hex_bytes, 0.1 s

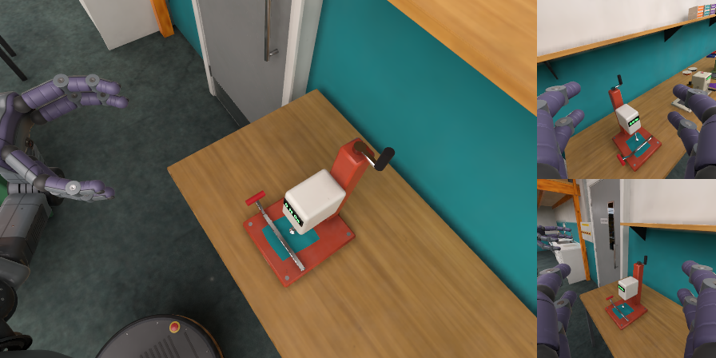R 72 394 -206, 8 7 99, 100 -5 -8, 151, tips 22 -87 176, 22 87 176, -22 87 176, -22 -87 176. L -230 400 262, 99 13 1, -2 22 -97, 129, tips 22 74 176, 22 -74 176, -22 -74 176, -22 74 176. Camera 1845, 2 89 45, 100 -3 0

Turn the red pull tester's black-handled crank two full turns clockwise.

8008008018008008000008008008008008008008008008008008008007FC7BE91B7E07927CE3E18007DE80080081E80080081E8008007E2800
